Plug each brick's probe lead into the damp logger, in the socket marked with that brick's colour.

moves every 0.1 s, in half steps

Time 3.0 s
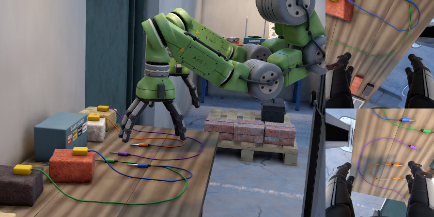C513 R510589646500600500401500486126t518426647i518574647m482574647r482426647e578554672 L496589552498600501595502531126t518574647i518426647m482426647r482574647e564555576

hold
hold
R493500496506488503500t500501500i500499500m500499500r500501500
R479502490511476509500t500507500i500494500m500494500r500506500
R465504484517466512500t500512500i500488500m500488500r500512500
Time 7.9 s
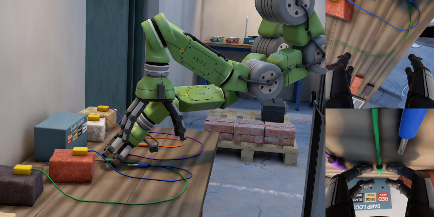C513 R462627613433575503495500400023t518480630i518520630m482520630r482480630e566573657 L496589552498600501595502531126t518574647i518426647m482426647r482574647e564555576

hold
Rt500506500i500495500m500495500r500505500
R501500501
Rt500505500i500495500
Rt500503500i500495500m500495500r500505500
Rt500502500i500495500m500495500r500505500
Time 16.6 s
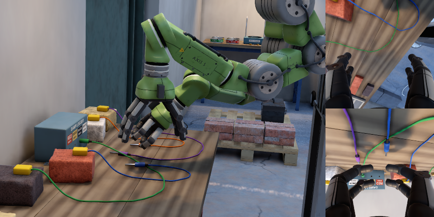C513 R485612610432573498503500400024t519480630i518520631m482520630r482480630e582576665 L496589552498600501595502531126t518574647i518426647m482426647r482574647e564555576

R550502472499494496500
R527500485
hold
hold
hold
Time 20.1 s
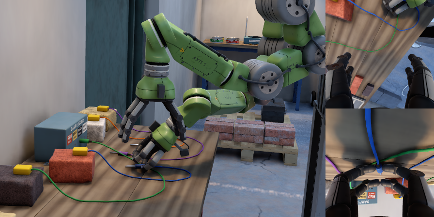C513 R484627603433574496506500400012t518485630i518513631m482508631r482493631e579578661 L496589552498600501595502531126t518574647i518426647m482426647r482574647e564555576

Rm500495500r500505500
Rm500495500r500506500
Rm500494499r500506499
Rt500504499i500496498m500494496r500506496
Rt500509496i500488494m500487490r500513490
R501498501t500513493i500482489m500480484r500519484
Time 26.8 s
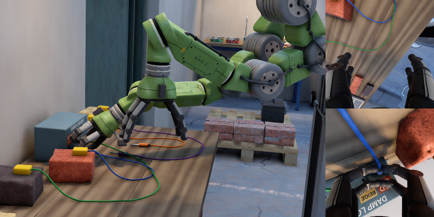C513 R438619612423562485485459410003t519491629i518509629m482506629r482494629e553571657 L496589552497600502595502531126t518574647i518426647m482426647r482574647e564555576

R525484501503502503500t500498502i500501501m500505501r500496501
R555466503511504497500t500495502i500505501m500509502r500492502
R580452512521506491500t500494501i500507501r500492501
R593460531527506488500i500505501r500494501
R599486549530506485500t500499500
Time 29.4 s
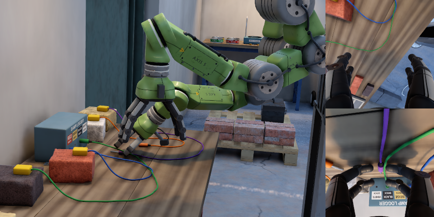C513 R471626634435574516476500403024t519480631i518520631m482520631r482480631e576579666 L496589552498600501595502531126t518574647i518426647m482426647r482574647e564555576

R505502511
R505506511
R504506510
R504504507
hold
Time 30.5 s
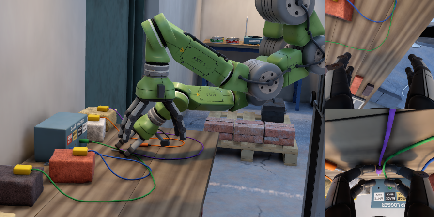C513 R471627636435574516476500403016t519485630i518517631m482516631r482484631e577579667 L496589552498600501595502531126t518574647i518426647m482426647r482574647e564555576

Rt500503500i500495500m500495500r500505500
Rt500498500i500495500m500495500r500505500
Ri500494500m500495500r500505500
Rm500495500r500505500
Ri500494499m500495500r500505500
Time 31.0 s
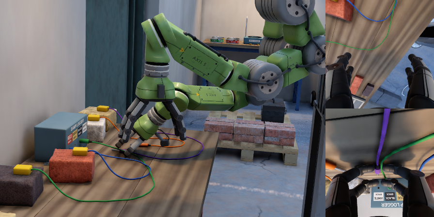C513 R471627636435574516476500403014t519482631i518512632m482509631r482491631e577579667 L496589552498600501595502531126t518574647i518426647m482426647r482574647e564555576

Ri500494499m500495500r500505500
Ri500494499m500494500r500505500
Ri500499499m500494499r500506499
Rt500504499i500498498m500497498r500503498
Rt500509496i500490494m500490493r500510493
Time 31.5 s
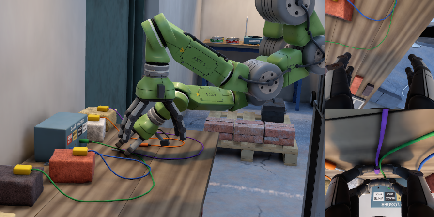C513 R471627636435574516476500403013t519482631i518511631m482506633r482494633e577579667 L496589552498600501595502531126t518574647i518426647m482426647r482574647e564555576

Rt500514493i500483489m500483487r500517487
Rt500516491i500478486m500479484r500521484
R503496500m500480485r500520485
R504480502500496500500r500520486
R501460501500492500500m500480486
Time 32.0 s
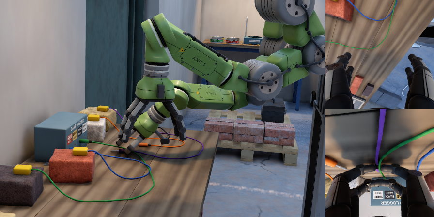C513 R471624636435575515478500403008t519485631i518509631m482505631r482495631e577579667 L495589552498600501595502531126t518574647i518426647m482426647r482574647e564555576

R496444496500490497500t499513492i500481488m500481487r500518488
R485440484500490497500t499509495i500486492m500486492r500513492
R464454465499488499500t500508496i500489494m500489494r500511494
R445476448500486497500
R432494440500486497500m500488493
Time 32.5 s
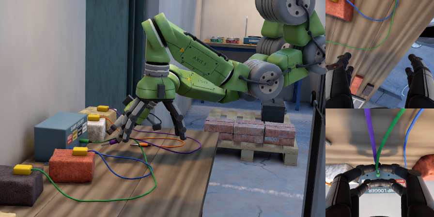C513 R462614627436576508488500401008t519485632i518509632m482505632r482495631e570575663 L496589552498600501595502531126t518574647i518426647m482426647r482574647e564555576

R431508442499488499500t500509495i500487492m500486492r500514492
R444522465499492499500t500511494i500485491m500484490r500515491
R461530488t500512493i500483489m500482488r500517489
R482522501t500513492i500481487m500481486r500519487
Rt500514491i500479485m500479485r500521485
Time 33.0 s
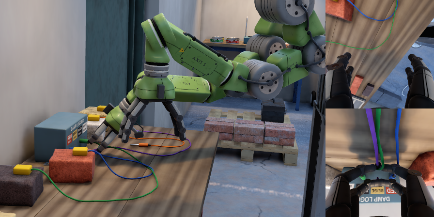C513 R451619620436577505493500400007t519486631i518509632m482505632r482495631e557571656 L495589552498600501595502531126t518574647i518426647m482426647r482574647e564555576

R501498504t500513492i500480487m500480487r500520487
Rt500510494i500485491m500486491r500514491
Rt499508496i500487493m500488493r500512494
Rr500512493
hold
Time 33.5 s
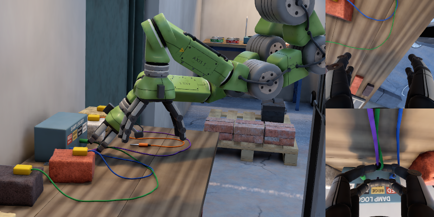C513 R451619620436577504493500400007t518486632i518509633m482505632r482495632e557571656 L495589552498600501595502531126t518574647i518426647m482426647r482574647e564555576

Rt500508495m500487492
hold
R513498505
R527500511499502501500
R542502515500506503500
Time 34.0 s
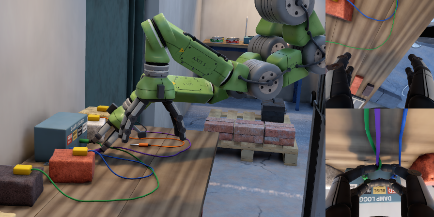C513 R454620622436577505492499400007t518486632i518509633m482505632r482495632e560572658 L495589552498600501595502531126t518574647i518426647m482426647r482574647e564555576

R552504520500506503500
R555502520500506503500i500486491m500486491r500513492
R555502520500506503500t500510494i500484490m500484490r500515491
R556504521501508501500t501511493i500482488m500483488r500517489
R556504521501508501500t501513492i500481487m500481487r500519487
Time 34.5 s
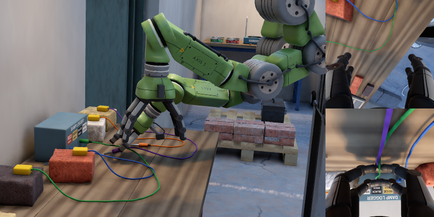C513 R468621627435575509486500401007t519486632i518509633m482505632r482495632e572577663 L496589552498600501595502531126t518574647i518426647m482426647r482574647e564555576

R552504517501506501500t500514491i500479485m500479485r500520486
R545504515501504501500t500515490i500477483m500478483r500522484
R535506514t500514491i500479485m500480485r500520486
R529508511t500510494i500484490m500485491r500515491
R525508509t499508495i500487492m500487493r500512493
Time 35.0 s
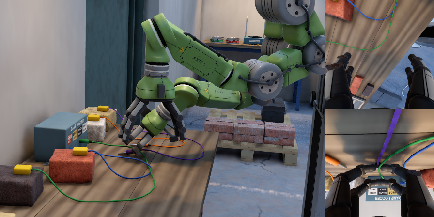C513 R478622630434575511484500401007t519486632i518509633m482505632r482495632e581580668 L496589552498600501595502531126t518574647i518426647m482426647r482574647e564555576

R525508509
R525510509m500487492
R525510506
R525512506
R522512506
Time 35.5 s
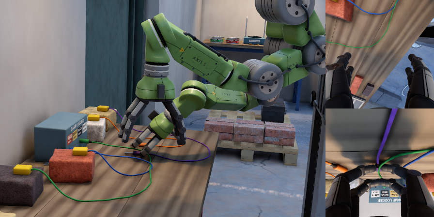C513 R484625632434575511483500401007t518486632i518509633m482505633r482495632e586581672 L496589552498600501595502531126t518574647i518426647m482426647r482574647e564555576

R518510505
R511506503t501509495i500486491m500486491r500514492
Rt501510494i500484490m500484489r500516490
Rt500512493i500482488m500482488r500517488
Rt500513492i500480487m500481486r500519487
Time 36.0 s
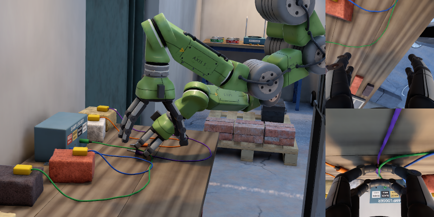C513 R486626632434575511483500401007t518486632i518509633m482505632r482495632e588581673 L496589552498600501595502531126t518574647i518426647m482426647r482574647e564555576

Rt500510493i500484488m500484488r500515489
R503502503t500501496i500497494m500499494r500500495
Rt500490499i500513497m500517498r500483498
Rt500486500i500519499m500523500r500477500
Rt500487501i500521500
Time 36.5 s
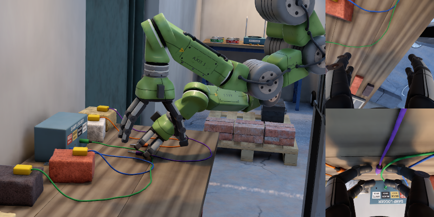C513 R486626633435575511483500401031t518475631i518522630m482521631r482478630e588581673 L495589552498600501595502531126t518574647i518426647m482426647r482574647e564555576

Ri500516500
Rt500498500i500507500m500504500
Ri500499501
hold
R504492502499504501500i500494500m500494500r500505500
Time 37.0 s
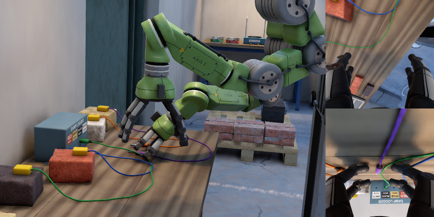C513 R486626633435575511483500401043t518471631i518530631m482528631r482472631e588581673 L495589552498600501595502531126t518574647i518426647m482426647r482574647e564555576

R508482500499510501500t500506500i500490500
R516478496500514500500i500495500r500505500
R524486494501516501500t500504500i500495500m500496500r500505500
R530496494500516500500t500502500i500497500
R533504494500514500500t500502500i500497500
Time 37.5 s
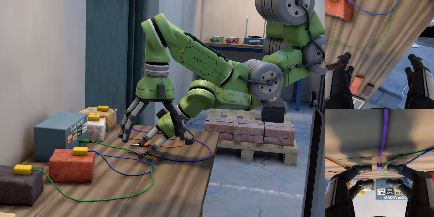C513 R491623631436574519471500404028t518477631i518521631m482521631r482479631e588581672 L496589552498600501595502531126t518574647i518426647m482426647r482574647e564555576

R527510496500510500500t500501500i500499500
R518520499t500502499i500494498m500494498r500506498
R504518502t500501500i500499500m500500499r500501500
R493510504t500501500m500501500r500499500
R483502508i500502501
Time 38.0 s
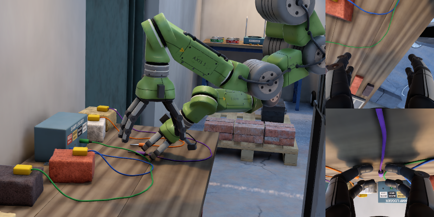C513 R493627632437574522467500405024t518479631i518519630m482519630r482481630e588581672 L496589552498600501595502531126t518574647i518426647m482426647r482574647e564555576

R477498511
R476498509
R476500509
R480500508
R484498507
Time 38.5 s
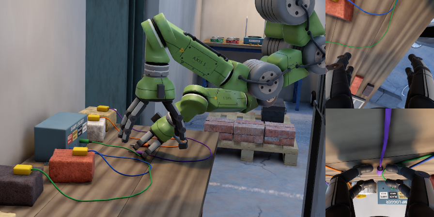C513 R486627634437574522467500405024t518480630i518520631m482520631r482480630e585581670 L495589552498600501595502531126t518574647i518426647m482426647r482574647e564555576

R489500505
R493500504
R496500504
hold
Ri500501500
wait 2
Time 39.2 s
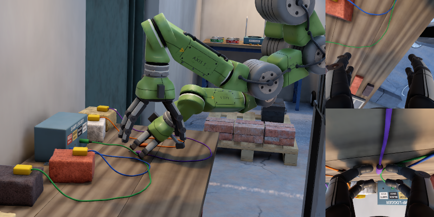C513 R484627634437574521468500405024t518480630i518520630m482520631r482480630e584581669 L496589552498600501595502531126t518574647i518426647m482426647r482574647e564555576

Rt500505500i500495500m500495500r500505500
hold
Rm500495500r500505500
Rt500503500i500495500m500495500r500505500
Ri500495500m500495500r500505500
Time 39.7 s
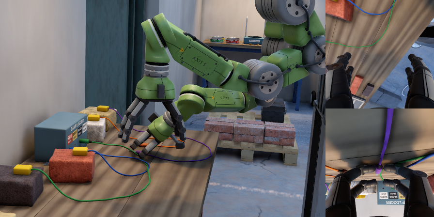C513 R484627634437574521468500405015t518485630i518516630m482514631r482486630e584581669 L496589552498600501595502531126t518574647i518426647m482426647r482574647e564555576

R503500503t500503500i500495500m500495500r500505500
Rt500499500i500498500m500495500r500505500
Ri500500499m500495500r500505500
Rm500495500r500505500
Rm500495500r500505500
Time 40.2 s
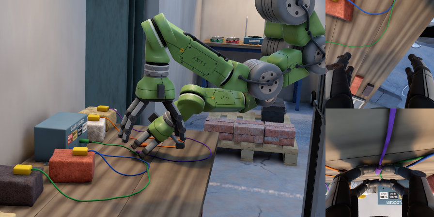C513 R484627634437574521468500405013t518485630i518514630m482507631r482493631e584581669 L495589552498600501595502531126t518574647i518426647m482426647r482574647e564555576

Rm500495500r500505500
Rm500494499r500506499
Rt500503499i500497499m500495497r500505497
Rt500508496i500490495m500488491r500512491
Rt500513493i500483490m500481485r500518485
Rt500513493i500481489m500479484r500520485
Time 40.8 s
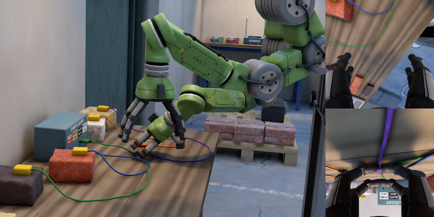C513 R484627634437575521468500405009t518488630i518513629m482505631r482495630e584581669 L496589552498600501595502531126t518574647i518426647m482426647r482574647e564555576

R503496506
R507492513m500480486r500520486
R508486517t500513492
R507478516
R504466510500496500500
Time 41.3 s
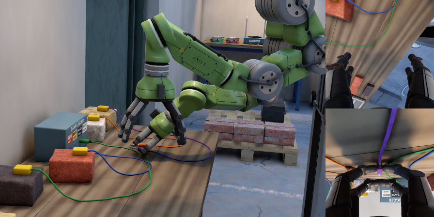C513 R485624637437575521468500405008t518488630i518513630m482505631r482495630e586581671 L496589552498600501595502531126t518574647i518426647m482426647r482574647e564555576

R498450504500494500500
R487448495499492499500
R469452485499490499500e474482484
R451468472500488497500
R435484460500488497500
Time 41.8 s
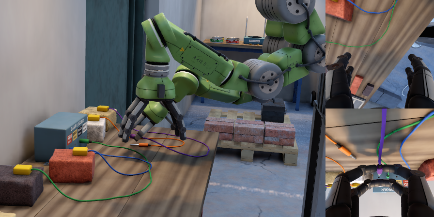C513 R477613633437576515477500403008t518488630i518513630m482505631r482495630e581577668 L496589552498600501595502531126t518574647i518426647m482426647r482574647e564555576

R423494454499486499500
R419496453499484499500
R421500454499486499500
R422510461500490500500
R434522474
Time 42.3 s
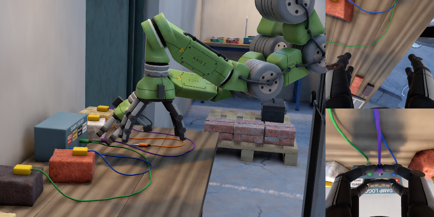C513 R455615621436577509487501401008t518488630i518513630m482505631r482495630e562572658 L495589552498600501595502531126t518574647i518426647m482426647r482574647e564555576

R454532489
R475528499
R491514503
hold
hold
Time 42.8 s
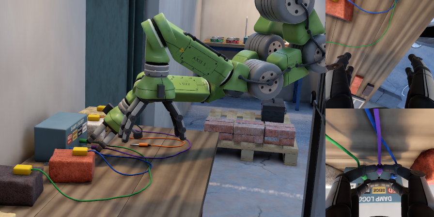C513 R450619620436577508487500401008t518488630i518513630m482505631r482495630e556570655 L496589552498600501595502531126t518574647i518426647m482426647r482574647e564555576

hold
hold
R489498505499500501500t500517488i500476483m500474479r500526480
R476496506500500503500t500517487i500475482m500473478r500527478
R472496508501500504500t500518487i500474481m500472477
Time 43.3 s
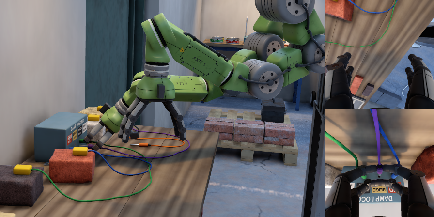C513 R447619621435576508487500401008t518488630i518513630m482505631r482495630e555569655 L496589552498600501595502531126t518574647i518426647m482426647r482574647e564555576

R476496506r500527478
R479498507
R480496505
R480496505499500501500
R482496504
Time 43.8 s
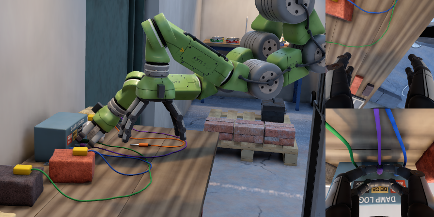C513 R441619622435575508487500401008t518489630i518513630m482505631r482495631e550567654 L496589552498600501595502531126t518574647i518426647m482426647r482574647e564555576

R487498504
R494498503
hold
hold
Rt501510494i500485492m500484490r500516490
R496498501t500500501i500499500m500499500r500501500
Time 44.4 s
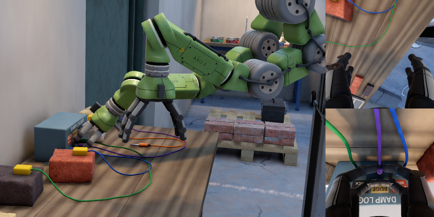C513 R440619622435575508487500401008t518489630i518513630m482505631r482495631e549566653 L496589552498600501595502531126t518574647i518426647m482426647r482574647e564555576

Rt500499500i500501500m500501500r500499500
Rt500498499i500502500m500501499
Rt500498499i500502500m500501499r500499499
R501498501t500497500i500503500m500502499r500498500
R511498500501502507500t500496501i500505501m500507500r500490500
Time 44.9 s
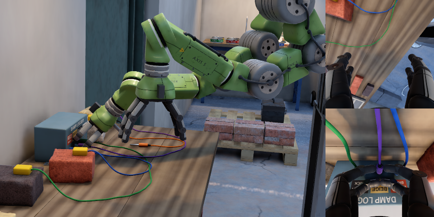C513 R439619622434575508487500401014t518485630i518515630m482508631r482493631e548566653 L495589552498600501595502531126t518574647i518426647m482426647r482574647e564555576

R521500499501504513500t500498501m500508500r500489500
R528502498502506514500t500501501i500504501m500506500r500493500
R527500496502506514500t500502500i500502500r500498500
R520500498501504510500i500499500r500501500
R508498500i500497500
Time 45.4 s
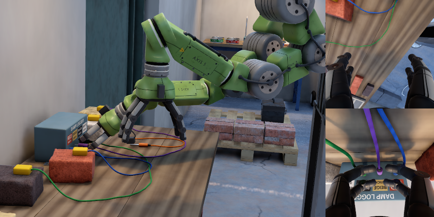C513 R444619622427567512483500401018t518485631i518519631m482515631r482484631e556571654 L496589552498600501595502531126t518574647i518426647m482426647r482574647e564555576

Ri500496500
Ri500496500
Ri500498500
hold
hold
R503498500t500502500i500497500m500497500r500503500
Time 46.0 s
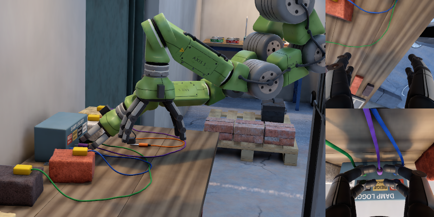C513 R444619622427567512483500401013t518485631i518515631m482515631r482485631e556571654 L496589552498600501595502531126t518574647i518426647m482426647r482574647e564555576

R504496499t500504500i500495500m500494500r500505500
Rt500504500r500505500
Rt500505497i500492496m500492495r500508496
Rt500501500i500499500m500499500r500502500
R500498503t500503498i500493497m500493497r500507497
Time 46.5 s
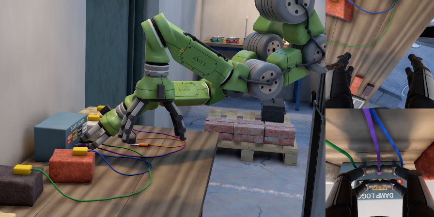C513 R444619621427567512483500401002t518490630i518509630m482508629r482492629e556571654 L495589552498600501595502531126t518574647i518426647m482426647r482574647e564555576

R493498504t500507496i500488494m500489494r500511494
R484496507i500488493m500488493
R479494507t500504499i500493497m500494498r500505498
R476492506t500500501i500499500m500500501r500499501
R470492506
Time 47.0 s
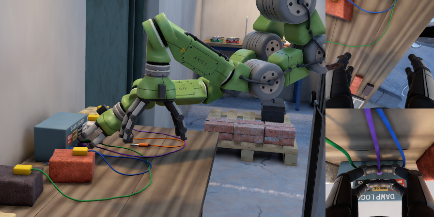C513 R442619622428568512483500401002t518491629i518509629m482506630r482493630e553569653 L496589552497600501595502531126t518574647i518426647m482426647r482574647e564555576

R469492508
R469490508
R472488508
Rt500501501i500497500m500498499r500502499
Rt500503500i500494499m500495497r500505497
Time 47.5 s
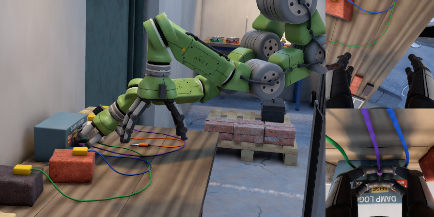C513 R439619622428568512483500401003t518491628i518509628m482506630r482493630e550568653 L496588552497600502595502531126t518574647i518426647m482426647r482574647e564555576

Rt500505499i500491497m500492495r500508495
Ri500490497
R477486505r500507496
R497486503t500501501i500495499m500498498r500502498
R521482499t500494502i500504501m500508500r500493500
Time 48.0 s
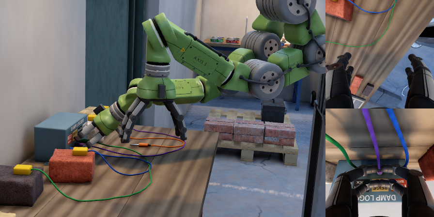C513 R440618622427567512483500401003t518490629i518510630m482506629r482493629e551568653 L496589552498600502595502531126t518574647i518426647m482426647r482574647e564555576

R545464501500496500500t500489503i500510501m500514502r500487502
R569452512500494497500t500490501i500511501m500513502r500488502
R583460535500492497500
R590486558500490494500m500504500
R589502570500490494500
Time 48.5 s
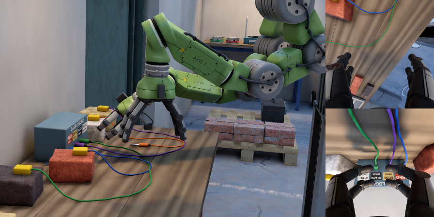C513 R459611630429570507490500400024t518480630i518520630m482520631r482480631e568575662 L496589552498600502595502531126t518574647i518426647m482426647r482574647e564555576

R586504573500490494500
R586506573500490494500
R587506572500490494500
R586504570500490494500
R582504566500490494500
